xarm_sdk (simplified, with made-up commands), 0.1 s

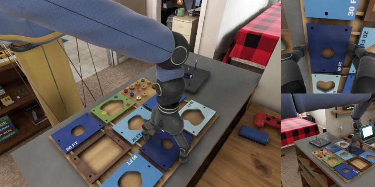R 850 -352 888, -1 1 -100, -95 31 1, 128, tips 0 -77 177, 15 74 178, -15 74 178. Camera 953 -728 1438, -35 69 -63, 91 42 -4
arm.set_servo_cartesian([850.5, -351.5, 888.4, 179.4, 0.1, -108.1])
arm.set_gripper_position(716)
arm.move_thumb(0.0, -76.5, 176.7)
arm.move_index(15.2, 74.4, 178.1)
arm.move_middle(-15.2, 74.3, 178.1)

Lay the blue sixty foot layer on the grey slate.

arm.set_servo_cartesian([850.3, -350.6, 886.8, 179.4, 0.1, -108.1])
arm.set_gripper_position(704)
arm.move_thumb(0.0, -74.1, 176.7)
arm.move_index(15.2, 72.4, 178.1)
arm.move_middle(-15.2, 72.4, 178.1)
